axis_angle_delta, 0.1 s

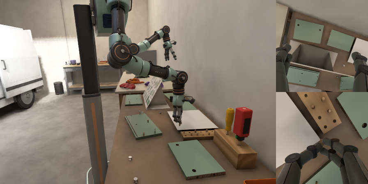R 317 -389 82, 1 -3 -100, -74 -68 1, 0, tips 0 -7 145, 12 9 147, -12 2 144. L 575 160 374, 21 -9 -97, -3 -100 9, 126, tips 0 75 145, 12 -74 147, -12 -74 147. Base. Camera -124 -1085 458, 29 92 -25, 95 -31 -4

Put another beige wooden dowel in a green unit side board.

right position: -1.9 1.8 0.0; rotation: -0.05 0.01 1.00 9.5; thumb: 0.0 0.9 -0.4; index: 0.0 -1.3 -0.6; middle: 0.0 -0.2 -0.2
left position: 0.0 0.0 0.0; rotation: 0.58 -0.80 0.12 0.1
base: 0.0 0.0 0.0
